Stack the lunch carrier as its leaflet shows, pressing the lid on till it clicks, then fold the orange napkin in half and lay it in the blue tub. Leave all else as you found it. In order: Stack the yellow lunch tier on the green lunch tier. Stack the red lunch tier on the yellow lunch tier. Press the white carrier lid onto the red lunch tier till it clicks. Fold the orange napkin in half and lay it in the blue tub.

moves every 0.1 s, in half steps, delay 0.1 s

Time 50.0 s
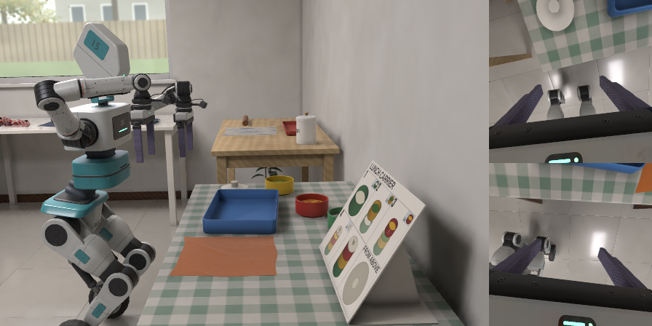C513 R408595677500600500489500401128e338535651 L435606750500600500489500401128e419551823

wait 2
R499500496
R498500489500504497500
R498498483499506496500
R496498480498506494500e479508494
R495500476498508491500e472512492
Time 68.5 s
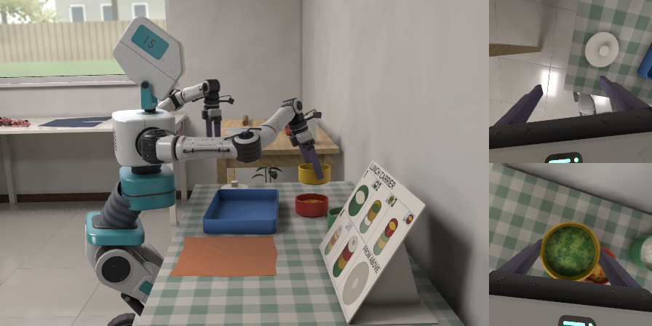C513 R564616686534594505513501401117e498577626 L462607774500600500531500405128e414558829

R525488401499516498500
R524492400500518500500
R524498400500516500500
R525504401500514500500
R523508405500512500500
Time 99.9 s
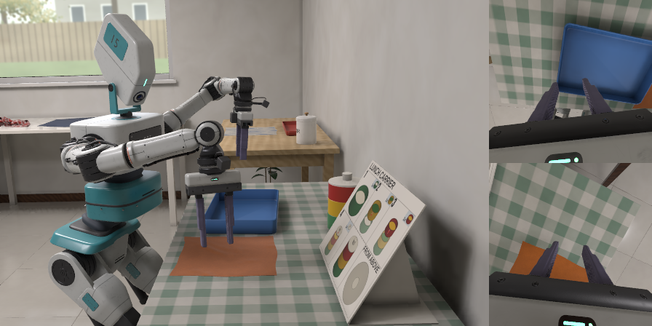C513 R479621530502599490402500480054e405572546 L492602693493600499531501405054e468538762

R506560561513526502500 L490522419495462504500e519484443
R505558557510522499500 L490522419497462503500e517486443
R503546546507516499500 L489522417497464503500e515486442
R502534533506510500500 L490522419495464504500e514488440
R502518517 L490522419494462502500
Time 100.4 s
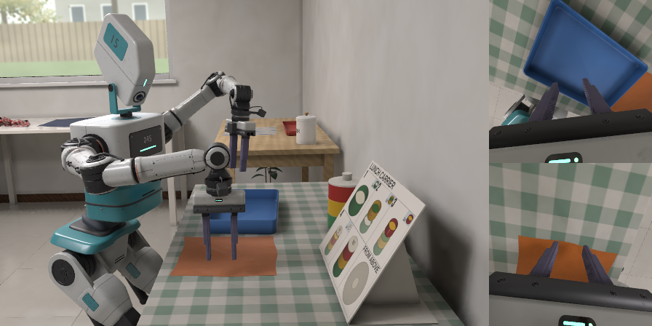C513 R480636544500600499400500501054e406578546 L489608670491599494562501422054e473534744

R502506506 L490522419496462501500
R500500500 L490522419496464501500
L491522417494462502500
L491522417494462502500e497494433
L490524419496464501500
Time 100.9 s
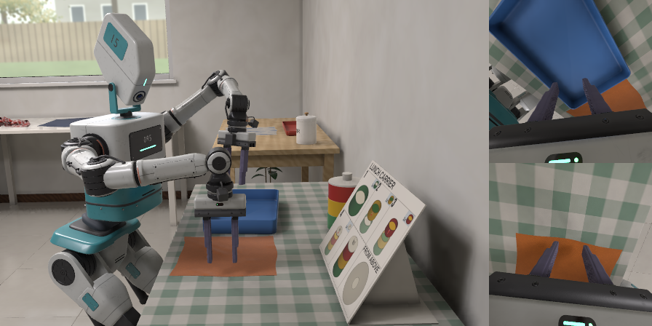C513 R480637546500600500400500502054e406579546 L486615648492599487586500449054e475533726

L490526416496464501500
L490532413494462500500
L491542410494464500500
L491548410494466500500
L493552419494470500500e485522422
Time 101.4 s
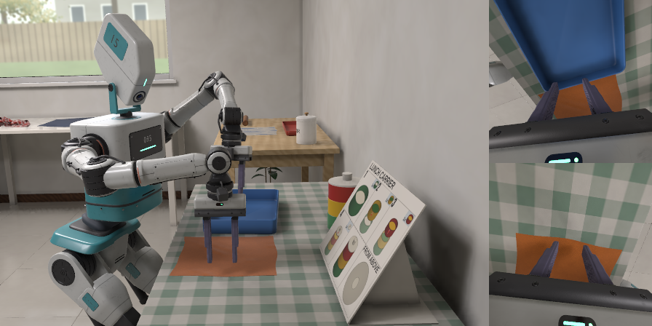C513 R480637546500600500400500502054e406579546 L483624624496598482598500481054e473536704

L493554432494478500500e488526431
L495548446497486500500
L498538462499490498500
L499522480
hold
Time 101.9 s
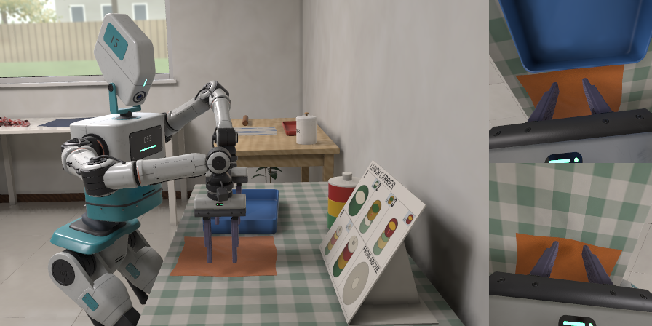C513 R480637546500600500400500502054e406579546 L482637608500598480600500498054e470542691

L500500500
hold
R500504500 L500502500
R497520503 L498520501
R495536507500502500500 L498536504
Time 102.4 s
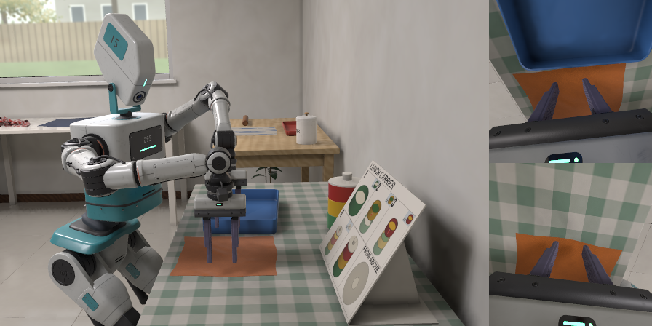C513 R480638546500600500400500502054e406580546 L482637608500598479600500498054e470543690

R495538504 L497536503
R498528501 L498530501
R498522501 L500524500
R501520502 L500518500
L500510500
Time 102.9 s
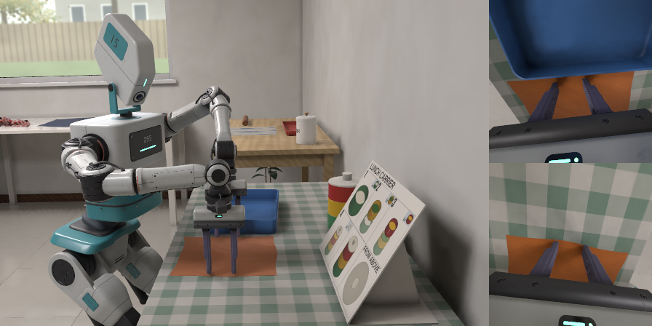C513 R479646547500600500400500503054e405583545 L481646609500598480600500498054e471547689

R500504500500500500460 L500504500498500501460
R500504500500500500490 L501504502500500500490
R500504503500500500490 L501504502500500500490
R500504503500500500490 L500504503500500500490
R501504502500500500490 L501504502500500500490
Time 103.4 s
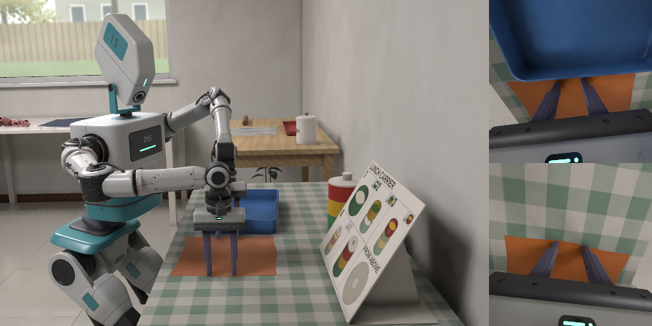C513 R479647547500600500400500503044e404583545 L481646609499598479600500498025e472547690

R500504500500500500490 L501504502502500499493
R500504500500500500490 L500504500500502500490
R501504502502500499490 L498504501501502502490
R501504502503500500490 L498504501501500502490
R501504502501500502490 L500504500500500500490
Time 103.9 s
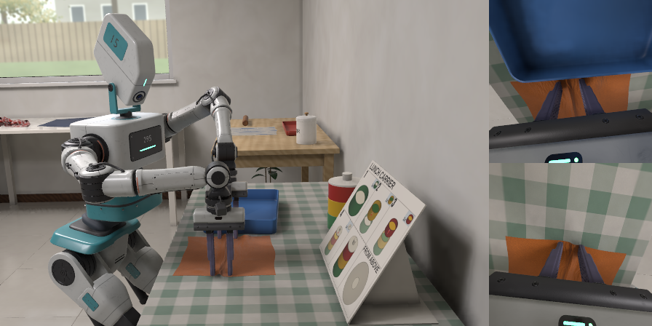C513 R479647547500600500400500503034e404583545 L481646609499598479600500497034e472547690

R501504502500500500490 L500504500500500500490
L500504500500500500490
R499504498500500500490 L500504500502500499490
R499504498500500500490 L500504500502500499490
R500504500500500500490 L500504500500500500490
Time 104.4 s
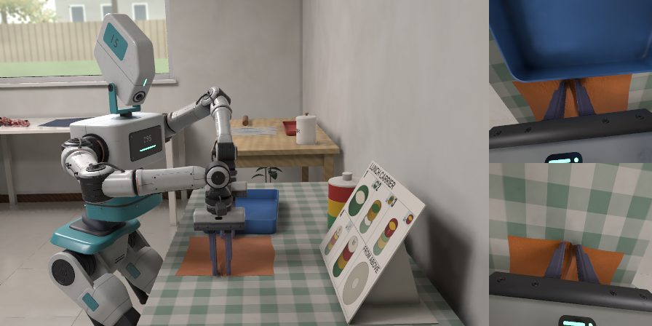C513 R480647547500600500400500503024e404583545 L481646609500598479600500498021e472547689

L498504501500500500490
L498504501500500500490
L501504502500500500495
R502504499500500500493 L501504502501500502493
R502504499500500500493 L500504500501500502493
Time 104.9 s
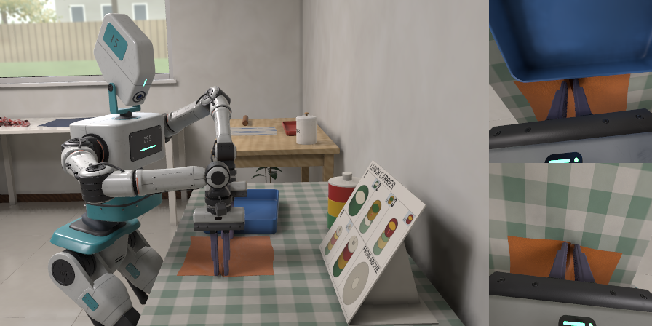C513 R479647547500600500400500503006e404583545 L481646609500598479600500498013e472547690

R500504500500500500495 L500504500500500500493
L501504502502500499495
hold
hold
hold
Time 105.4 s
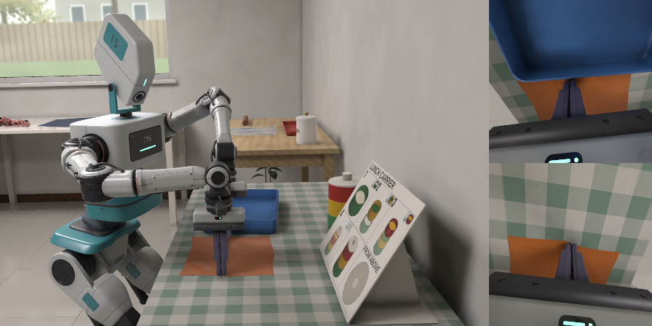C513 R479647547500600500400500502002e404583545 L481646609500598479600500498002e472547689

hold
R500484497 L503484500
R500462497 L503462500
R500440497 L502440499
R500430500 L499430498
R500426500 L500426500
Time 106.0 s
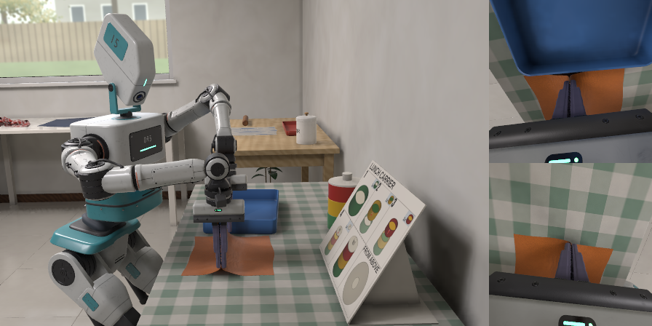C513 R480639547500600500400500503002e405580545 L481639609500598479600500498002e471543691

R500424500 L500424500
R500422500 L500424500
R500424500 L500424500
R500424500e509458511 L500424500
R501424504e509448513 L501424504
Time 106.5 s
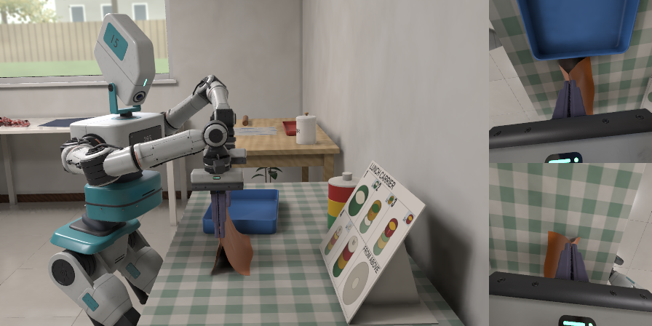C513 R479618547500600500400500503002e407571547 L481618609500598479600500498002e468536695

R506426516e506440519 L506426516
R512428532500502497500e508440522 L512428532500500497500
R522436555502502493500e508450522 L523438557502500493500
R529450578504502489500e511466519 L534452579504500489500
R535468592504502489500 L541470592504500489500
